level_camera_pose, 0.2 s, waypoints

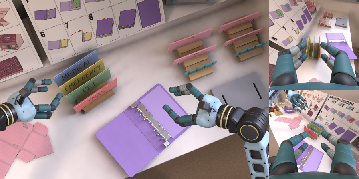R 111 1014 243, -84 41 36, 34 -14 93, 33, tips 19 -23 131, 19 27 132, -19 27 132, -19 -27 132. L -231 1062 277, 64 56 52, 63 1 -77, 34, tips 19 23 132, 19 -27 132, -19 -27 132, -19 27 132. Base. Camera 1310, 1 96 26, 100 -1 0
R528754311416541536534486593033t500500500i500500500m500500500r500500500 L442766319564556552563501423034t500500500i500500500m500500500r500500500 B500500500

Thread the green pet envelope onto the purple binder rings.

R517750313416551516514492599015t500506500i500488500m500488500r500512500 L441780321565558549561498420016t500494500i500512500m500512500r500488500
